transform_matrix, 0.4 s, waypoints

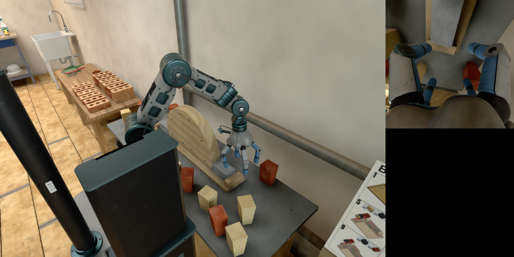R -77 -482 124, -16 5 -99, -54 -84 5, 110, tips 0 -65 157, 65 0 158, 0 65 157, -65 0 158. Base. Camera -572 113 821, 68 -48 -56, -62 -79 -7
matrix: 0.825 -0.542 -0.159 -0.077 -0.542 -0.839 0.048 -0.482 -0.159 0.047 -0.986 0.124; gripper: 0.110; thumb: 0.000 -0.065 0.157; index: 0.065 0.000 0.158; middle: 0.000 0.065 0.157; ring: -0.065 0.000 0.158
base: 0.000 0.000 0.000

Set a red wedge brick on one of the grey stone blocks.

matrix: 0.973 -0.039 -0.226 -0.093 -0.049 -0.998 -0.041 -0.489 -0.224 0.051 -0.973 0.127; thumb: 0.000 -0.064 0.157; middle: 0.000 0.064 0.157
